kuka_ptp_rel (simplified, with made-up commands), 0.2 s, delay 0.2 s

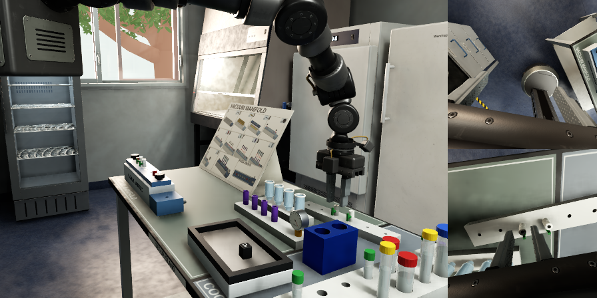R joints 76 68 -124 59 -45 18 -51, 393 -702 62, 0 0 -100, -62 -78 0, 29. L joints -34 145 30 103 -60 37 144, 503 384 452, 0 0 -100, 0 -100 0, 110. Torso joints 864. Base. Camera -502 -669 362, 94 28 -20, 29 -96 0

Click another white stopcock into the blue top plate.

R: PTP_REL {A1 -0.72, A2 -0.28, A3 0.13, A4 -0.41, A5 0.58, A6 0.14, A7 0.18}
L: PTP_REL {A1 0.10, A2 -0.11, A3 -0.03, A4 0.12, A5 -0.02, A6 -0.05, A7 -0.01}
